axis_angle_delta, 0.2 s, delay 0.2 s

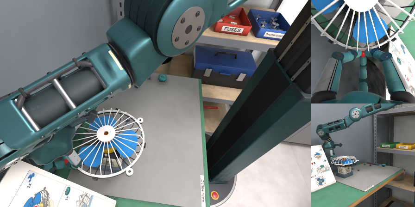R 548 266 140, 1 4 -100, -12 99 4, 7, tips 0 -13 150, 11 6 151, -8 5 150. Base. Camera 362 426 578, -6 -63 -77, -100 0 8

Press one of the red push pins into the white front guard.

position: 0.0 0.1 -0.1; rotation: -0.20 0.93 -0.32 0.3; gripper: 1.1; thumb: 0.0 -0.3 0.0; index: 0.2 0.2 0.0; middle: -0.1 0.1 0.0
base: 0.0 0.0 0.0
